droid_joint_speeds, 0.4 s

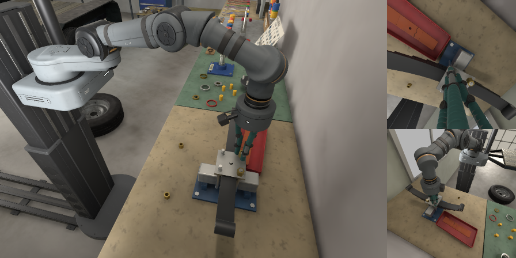R joints -17 31 67 42 -25 84 -109, 703 -79 166, -1 0 -100, 95 -33 0, 18. Torso joints 888. Base. Camera 633 -539 669, -14 72 -68, 98 21 2

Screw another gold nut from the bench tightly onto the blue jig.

[-0.17, 0.21, 0.15, -0.32, -0.09, 0.23, 1.98, 0.89, 0.000, 0.000, 0.000, 0.000]
